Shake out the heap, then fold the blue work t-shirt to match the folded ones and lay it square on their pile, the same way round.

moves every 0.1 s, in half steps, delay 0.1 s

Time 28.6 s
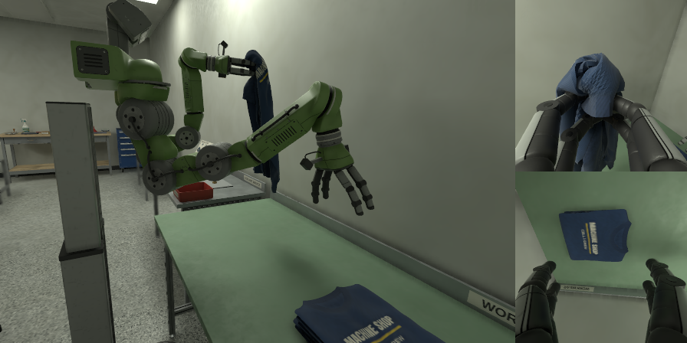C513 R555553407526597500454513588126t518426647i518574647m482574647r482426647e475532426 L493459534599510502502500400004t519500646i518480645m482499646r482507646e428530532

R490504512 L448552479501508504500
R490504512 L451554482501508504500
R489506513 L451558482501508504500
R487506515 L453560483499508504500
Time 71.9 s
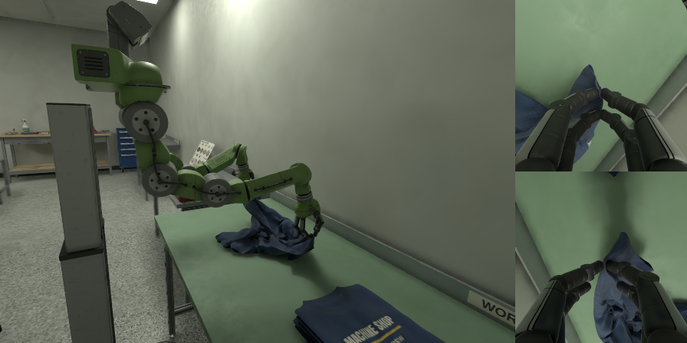C513 R559612488527595514409530472000t519497643i518513646m482532646r482476646e469561456 L495611609526595514558472577000t519505648i518490648m482495647r482504647e418573557

R504496487501496498500 L477506545510528503500
R501498492 L485502529506518502500
R499498497500498500500
hold
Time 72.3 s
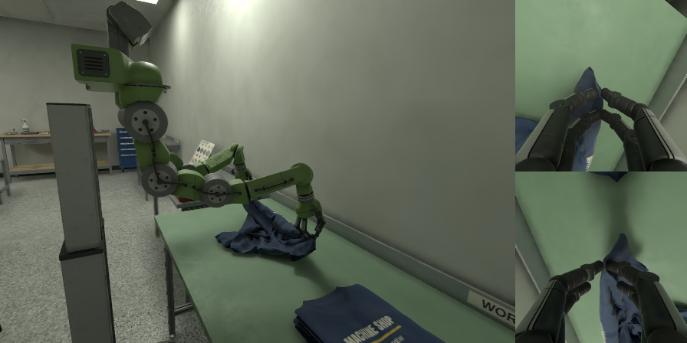C513 R560612487527595515410530470000t519497643i518513646m482532646r482476646e469561455 L492612616527595514568471567000t519505648i518490648m482495647r482504647e417572560

hold
hold
hold
L499500497
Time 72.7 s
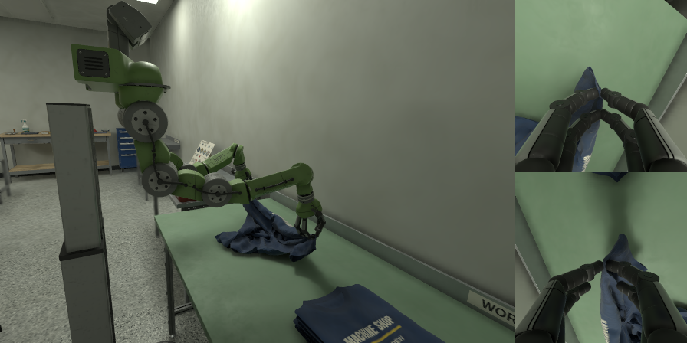C513 R560612487527595515410530470000t519497643i518513646m482532646r482476646e469561455 L492612615527595515568471567000t519505648i518490648m482495647r482504647e417572560

hold
hold
hold
hold
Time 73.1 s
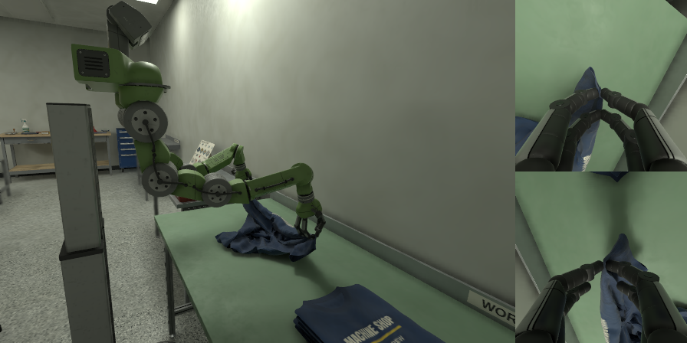C513 R560612487527595515410530470000t519497643i518513646m482532646r482476646e469561455 L492612615527595515568471567000t519505648i518490648m482495647r482504647e417572560

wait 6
R486470491502498494500 L483468493504504495500
R476440484504496489500 L470440488507506490500
R471428480504496487500 L462426486510506488500
R472428483504496487500 L462426486510506488500
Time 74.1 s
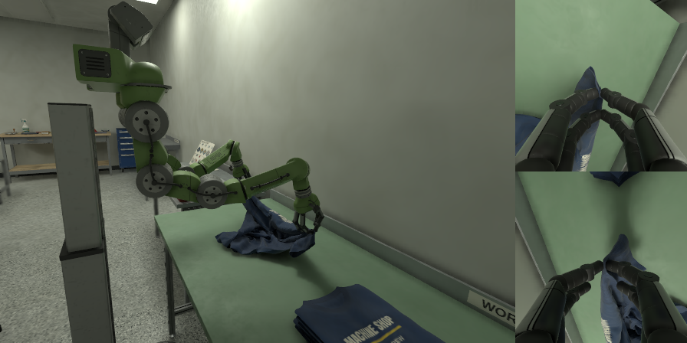C513 R556602484533593517413537469000t519497643i518513646m482532646r482476646e463562452 L488602614533593518568463563000t519505648i518490648m482495647r482504647e412575557

R476430484506496487500 L466428487510508488500
R480430485506496487500 L471430491509508490500
R479430487504496487500 L473430493509508490500
R479430487504496487500 L473428492509506490500
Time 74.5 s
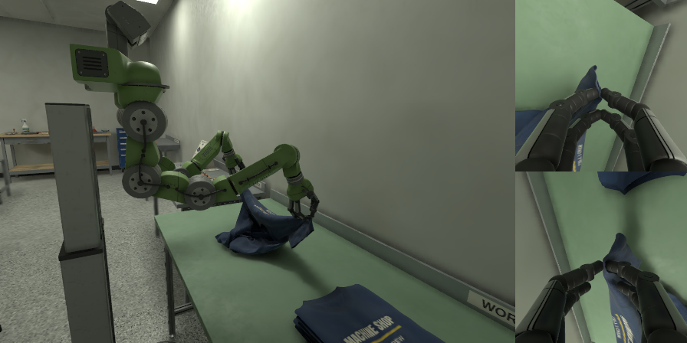C513 R552587481542588522418547468000t519497643i518513646m482532646r482476646e456562449 L482587611542588523568453556000t519505648i518490648m482495647r482504647e408576556

R478428485504496487500 L471426491510506488500
R478426485507498485500 L471426491511506487500
R478426485507498483500 L473426492511506487500
R478428485507498483500 L475428492511506487500
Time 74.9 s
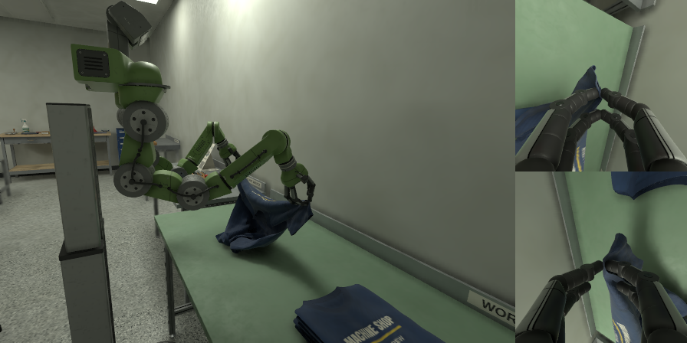C513 R547571478551581527425558469000t519497643i518513646m482532646r482476646e452561447 L476571610551581528565442549000t519505648i518490648m482495647r482504647e405575556

R480428485507498483500 L475428494511504487500
R481428486505498483500 L477426495513504485500
R481428486505496483500 L477428493513504485500
R481426488507496483500 L479426493511504485500
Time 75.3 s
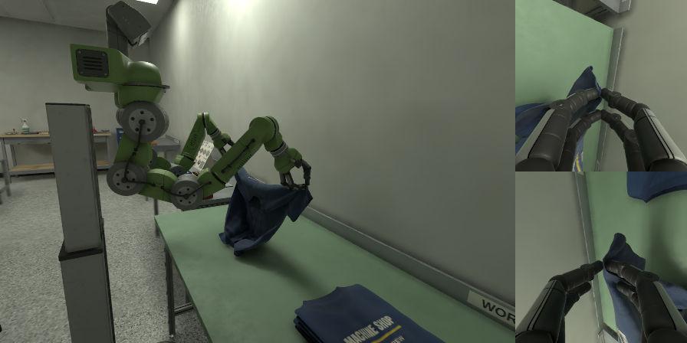C513 R544555476561573532434569470000t519497643i518513646m482532646r482476646e449560445 L472555609560573533560431541000t519505648i518490648m482495647r482504647e404573557

R483426488507498483500 L480426496511504487500
R485426489507498483500 L483424495512504487500
R488426492507498483500 L485424495513504485500
R490424493507498483500 L487424496511504485500
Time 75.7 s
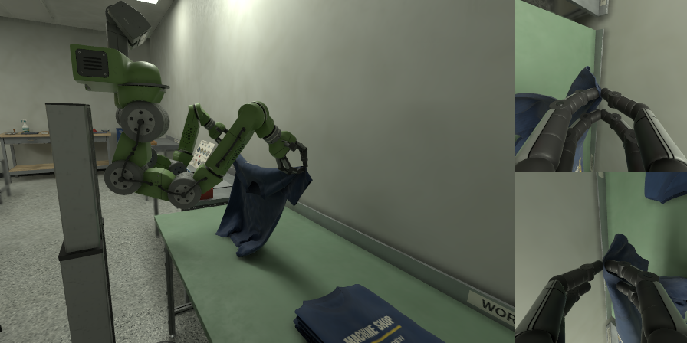C513 R541539474569563537443578474000t519497643i518513645m482532646r482476646e449558444 L468538608569563537553422533000t519505648i518490648m482495647r482504647e404569560

R489424494507498483500 L489424496511502485500
R489424494506500481500 L489424494512500483500
R491424495508500482500 L491424495510500482500
R492424493507498483500 L491424495509502484500
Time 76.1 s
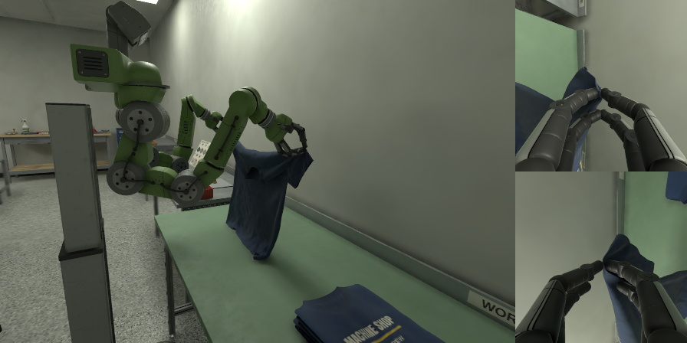C513 R539522473576551540454586478000t519497643i518513645m482532646r482476646e451555444 L467522607576551541544414526000t519505648i518490648m482495647r482504647e406564565

R493422496507498483500 L491422495511502485500
R495424496508500482500 L493424496511502485500
R495424496508500482500 L495424496511500485500
R495430496505498483500 L495428496509500484500
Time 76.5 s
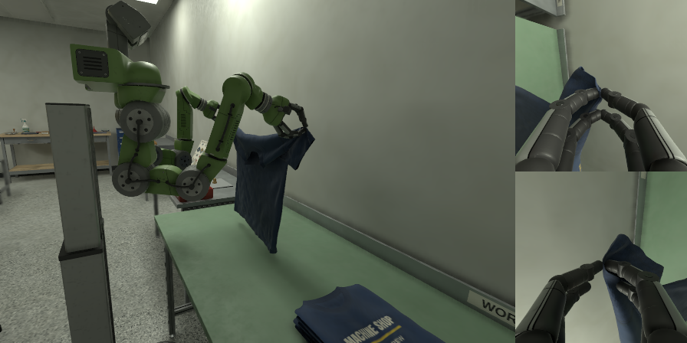C513 R539505473581539544466592482000t519497643i518513645m482532646r482476646e456551443 L466505607581539544534408519000t519505648i518490648m482495647r482504647e409557571

R495456496 L497454497
R497484497501500496500
L496498499503500499500
L496500499
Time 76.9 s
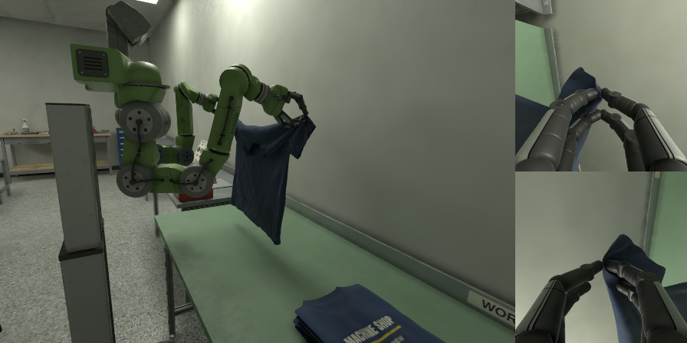C513 R539500472583535545470594483000t519497643i518513645m482531646r482476646e458549443 L466499607583534545530406516000t519505648i518490648m482495647r482504647e410554573

R496498499
hold
hold
hold
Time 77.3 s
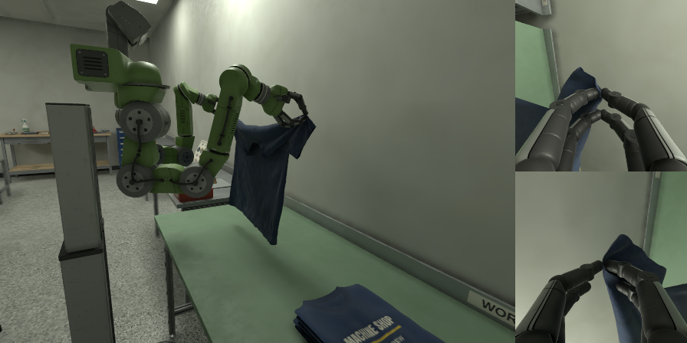C513 R538499473583534545470594483000t519497643i518513645m482531646r482476646e458549443 L466500607583534545530406516000t519505648i518490648m482495647r482504647e409555573

hold
hold
hold
hold
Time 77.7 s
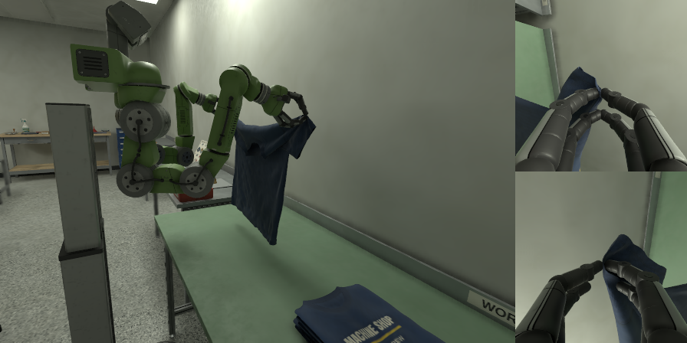C513 R538500473583534545470594483000t519497643i518513645m482531646r482476646e458549443 L466500607583534545530406516000t519505648i518490648m482495647r482504647e409555573

hold
hold
hold
hold
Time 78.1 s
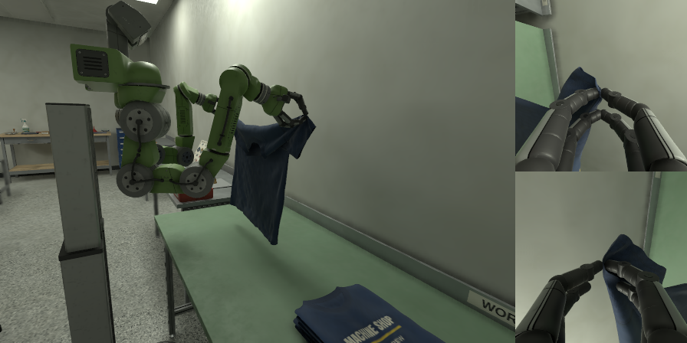C513 R538500473583534545470594483000t519497643i518513645m482531646r482476646e458549443 L466500607583534545530406516000t519505648i518490648m482495647r482504647e409555573

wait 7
R498442499509500486500 L501500498502500494500
R499382502515500471500 L503488499507500485500
R510344507516500469500e611442508 L513424504511500478500
R524330512515500473500e619414515 L525354512514500477500
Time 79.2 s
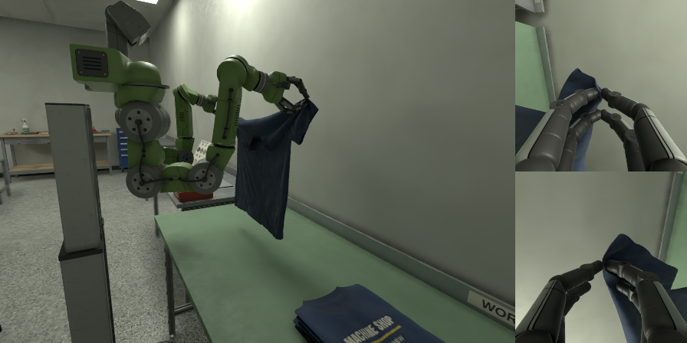C513 R539478474587518547484598491000t519496643i518513645m482532646r482476646e472543443 L467493607586524546521403512000t519505648i518490648m482495647r482504647e411554575

R522358511513500479500 L524362510510500480500
R509430505 L510432503
R487532494499500502500 L487534494499500504500
R466636483491502516500 L465638485492500518500
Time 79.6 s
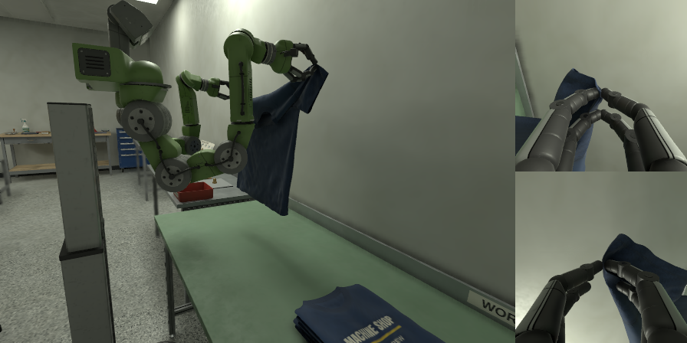C513 R543464475587510547491600496000t519496644i518513645m482531646r482476646e481534444 L471479609587517547515401508000t519505648i518490648m482495647r482504647e415545579

R462652482487500521500 L464652482490500520500
R478582489 L478582489
R506470502501500496500 L504470501501500498500
R531364514510500482500 L531362516510500482500
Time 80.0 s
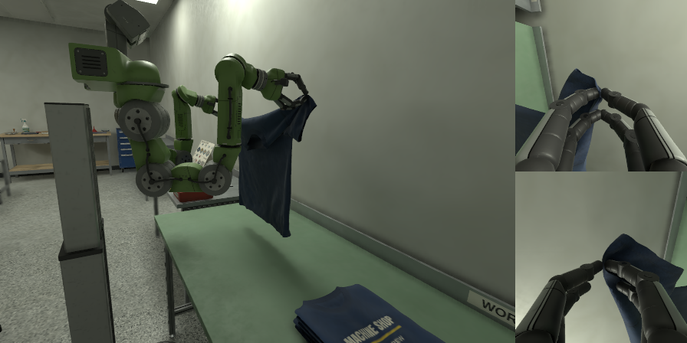C513 R538480473587517547485599492000t519496644i518513645m482531646r482476646e474545443 L466495606585525546522403512000t519505648i518490648m482495647r482504647e410556573

R533346517511500478500 L533346517511500478500
R515416507 L515416507
R487528494499500504500 L487526494499500504500
R462634480490500518500 L464636482492498518500
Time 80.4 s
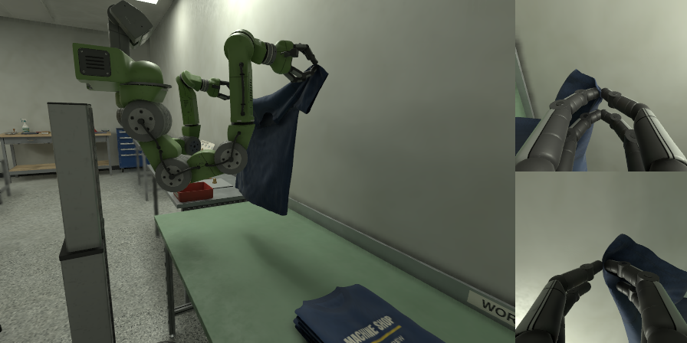C513 R543464476588510547491600495000t519496644i518512645m482531646r482476646e481534444 L471479609587517546515402508000t519505648i518490648m482495647r482504647e415545579

R460650479490500520500 L460650479490498520500
R476580488494500511500 L477580486494500511500e477556472
hold
hold
